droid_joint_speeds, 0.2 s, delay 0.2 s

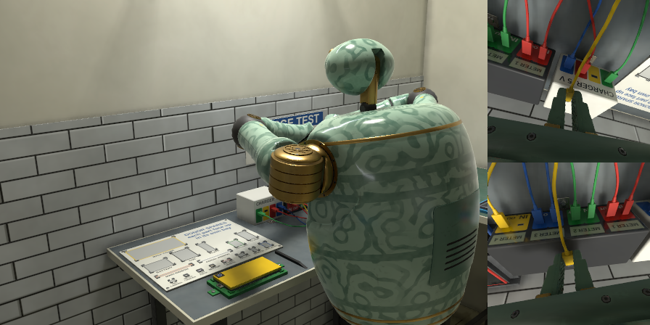R joints 123 59 -123 110 -123 62 -147, 572 -301 122, 47 6 -88, -14 99 -1, 15. L joints 109 -16 -106 68 -133 93 -111, 547 -133 121, 47 7 -88, -14 99 0, 11. Torso joints 258. Base. Camera -563 878 604, 76 -59 -26, -62 -79 -3

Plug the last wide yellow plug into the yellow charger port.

[0.00, 0.00, 0.00, 0.01, -0.01, 0.01, 0.01, 1.00, 0.00, 0.01, 0.00, 0.02, 0.00, 0.00, 0.01, 1.00, 0.000, -0.016, -0.218, -0.19]
